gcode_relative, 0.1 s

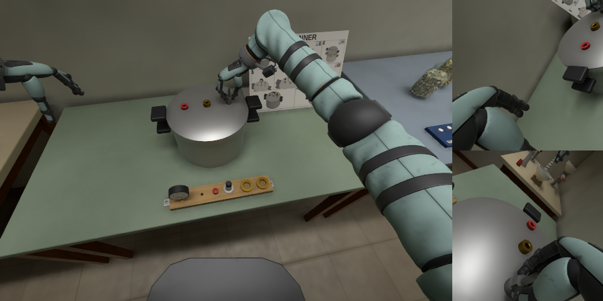R 628 -10 214, 0 0 -100, 5 100 0, 12, tips 13 28 104, 18 53 105, 4 51 105. L 477 361 312, 0 0 -100, -99 17 0, 79, tips 13 6 105, 18 -85 106, 3 -85 105. Base. Head 0 45. Camera 162 1 577, 57 0 -82, 0 -100 0

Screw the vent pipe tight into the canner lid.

T1 G91 G1 X0.1 Y-0.3 Z-0.1 A0.2 B0.0 C-10.4 S0.0
T2 G91 G1 X0.0 Y0.0 Z0.0 A0.0 B0.0 C0.0 S79.1
